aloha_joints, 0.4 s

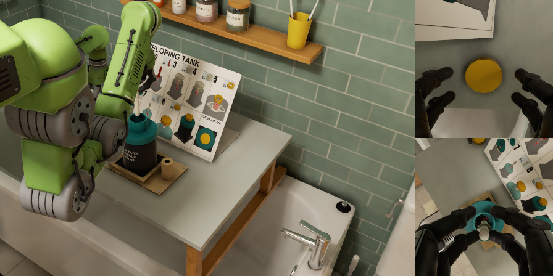R joints -16 -11 89 52 80 -153 119, 507 -13 293, 17 30 -94, 86 -50 0, 17, tips 19 -17 146, 18 16 146, -18 13 145, -18 -13 145. L joints 7 39 21 29 35 -108 28, 652 271 47, 0 0 -100, -100 0 0, 79, tips 18 47 147, 18 -48 147, -18 -48 146, -18 48 146. Torso joints 787. Base. Camera -314 -737 973, 68 39 -62, 53 -85 5
[0.127, 0.686, 0.362, 0.508, 0.606, -1.889, 0.482, 0.63, 0.018, 0.047, 0.147, 0.018, -0.048, 0.147, -0.018, -0.048, 0.146, -0.018, 0.048, 0.146, -0.279, -0.196, 1.559, 0.914, 1.391, -2.672, 2.076, 0.13, 0.019, -0.017, 0.146, 0.018, 0.016, 0.146, -0.018, 0.013, 0.145, -0.018, -0.013, 0.145, 0.787, 0.000, 0.000, 0.000]

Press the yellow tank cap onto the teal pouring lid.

[0.126, 0.766, 0.228, 0.457, 0.538, -1.745, 0.415, 0.34, 0.018, 0.028, 0.147, 0.018, -0.028, 0.147, -0.018, -0.028, 0.146, -0.018, 0.028, 0.146, -0.276, -0.235, 1.441, 1.031, 1.308, -2.578, 1.982, 0.13, 0.019, -0.016, 0.146, 0.018, 0.017, 0.146, -0.018, -0.001, 0.140, -0.018, 0.001, 0.139, 0.787, 0.000, 0.000, 0.000]
